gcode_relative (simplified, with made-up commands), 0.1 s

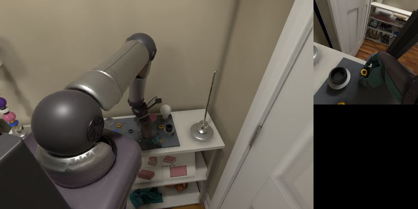R 471 -48 25, 18 -38 -91, -91 -42 0, 20, tips 15 22 124, 15 71 125, 6 43 74, -10 40 66, -21 39 60. Base. Camera -117 -219 765, 74 23 -64, 30 -95 0

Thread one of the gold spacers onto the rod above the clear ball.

G91 G1 X0.0 Y0.3 Z-0.8 A0.0 B0.0 C0.0 S20.8
